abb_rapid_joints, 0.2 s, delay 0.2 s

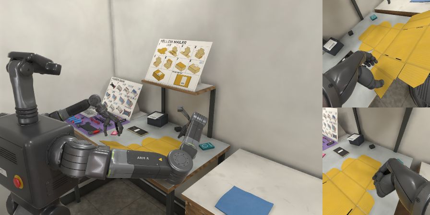R joints 70 46 -52 67 92 -62 17, 629 -266 146, -9 58 -81, 100 9 -5, 0, tips 21 44 80, 17 48 125, 6 44 75, -10 40 66, -22 38 60. L joints 64 34 -49 88 78 -81 7, 520 121 108, -28 -13 -95, -75 65 13, 59, tips 15 -11 124, 21 -84 125, 4 -85 125, -13 -87 122, -27 -84 110. Torso joints 294. Base. Camera -376 -771 720, 80 50 -34, 53 -85 0
T_ROB_R: MoveAbsJ [69.6,45.7,-51.6,66.6,91.9,-62.3,17.4], vmax, fine, tool0;
T_ROB_R: g_MoveTo 0.0;
T_ROB_R: Set_thumb [21.1,44.1,80.5];
T_ROB_R: Set_index [17.3,48.1,124.6];
T_ROB_R: Set_middle [5.9,44.0,74.8];
T_ROB_R: Set_ring [-10.3,39.7,66.2];
T_ROB_R: Set_little [-22.0,38.5,59.8];
T_ROB_L: MoveAbsJ [64.1,34.4,-49.2,87.8,77.7,-80.9,7.3], vmax, fine, tool0;
T_ROB_L: g_MoveTo 59.0;
T_ROB_L: Set_thumb [15.0,-10.6,124.3];
T_ROB_L: Set_index [20.9,-84.4,125.3];
T_ROB_L: Set_middle [3.8,-84.8,125.0];
T_ROB_L: Set_ring [-12.7,-86.8,121.8];
T_ROB_L: Set_little [-26.6,-84.3,110.5];
Set_torso [294.1];
Set_base [0.0,0.0,0.0];

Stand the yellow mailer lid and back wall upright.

T_ROB_R: MoveAbsJ [69.6,42.1,-51.9,59.3,91.4,-52.9,27.3], vmax, fine, tool0;
T_ROB_R: Set_thumb [21.0,44.4,80.7];
T_ROB_R: Set_index [17.3,48.0,124.6];
T_ROB_R: Set_ring [-10.3,39.7,66.1];
T_ROB_R: Set_little [-21.9,38.5,59.7];
T_ROB_L: MoveAbsJ [64.4,28.8,-50.2,69.3,82.3,-81.3,-14.0], vmax, fine, tool0;
T_ROB_L: g_MoveTo 63.9;
T_ROB_L: Set_thumb [14.9,-7.9,124.2];
T_ROB_L: Set_index [20.9,-86.7,125.1];
T_ROB_L: Set_middle [3.8,-85.4,125.1];
T_ROB_L: Set_ring [-12.7,-87.1,121.8];
T_ROB_L: Set_little [-26.6,-86.0,109.6];
Set_torso [293.1];
Set_base [0.1,0.0,0.0];
